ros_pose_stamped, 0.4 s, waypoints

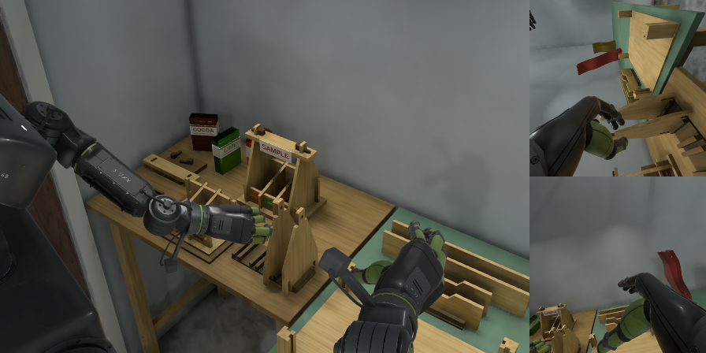R 475 -209 445, 36 76 -55, 92 -18 35, 96, tips 15 -12 123, 21 106 124, 4 106 125, -13 107 122, -28 104 102. L 540 193 173, 81 23 -54, -35 93 -13, 20, tips 15 -29 125, 24 -64 126, 6 -64 125, -10 -40 66, -21 -39 60. Base. Camera 5 -589 1027, 47 65 -60, 79 -61 -4
right_pose: {position: {x: 0.4745, y: -0.2091, z: 0.4455}, orientation: {x: -0.626, y: -0.618, z: -0.447, w: 0.162}}
right_gripper: {position: 0.0960}
right_thumb: {thumb_x: 0.0149, thumb_y: -0.0119, thumb_z: 0.1231}
right_index: {index_x: 0.0211, index_y: 0.1056, index_z: 0.1242}
right_middle: {middle_x: 0.0039, middle_y: 0.1062, middle_z: 0.1253}
right_ring: {ring_x: -0.0126, ring_y: 0.1067, ring_z: 0.1216}
right_little: {little_x: -0.0281, little_y: 0.1044, little_z: 0.1022}
left_pose: {position: {x: 0.5396, y: 0.1931, z: 0.1732}, orientation: {x: -0.187, y: 0.858, z: 0.028, w: 0.477}}
left_gripper: {position: 0.0197}
left_thumb: {thumb_x: 0.0150, thumb_y: -0.0294, thumb_z: 0.1246}
left_index: {index_x: 0.0240, index_y: -0.0641, index_z: 0.1256}
left_middle: {middle_x: 0.0064, middle_y: -0.0642, middle_z: 0.1251}
left_ring: {ring_x: -0.0096, ring_y: -0.0401, ring_z: 0.0661}
left_little: {little_x: -0.0214, little_y: -0.0387, little_z: 0.0599}
base: {forward: 0.0000, left: 0.0000, turn_left: 0.000}

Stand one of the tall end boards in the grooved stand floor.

right_pose: {position: {x: 0.4746, y: -0.2095, z: 0.4454}, orientation: {x: -0.626, y: -0.618, z: -0.448, w: 0.162}}
left_pose: {position: {x: 0.5582, y: 0.1825, z: 0.1776}, orientation: {x: -0.115, y: 0.856, z: 0.070, w: 0.499}}
left_gripper: {position: 0.0202}
left_thumb: {thumb_x: 0.0151, thumb_y: -0.0289, thumb_z: 0.1246}
left_index: {index_x: 0.0239, index_y: -0.0641, index_z: 0.1256}
left_middle: {middle_x: 0.0064, middle_y: -0.0643, middle_z: 0.1251}
left_ring: {ring_x: -0.0096, ring_y: -0.0402, ring_z: 0.0658}
left_little: {little_x: -0.0212, little_y: -0.0392, little_z: 0.0594}
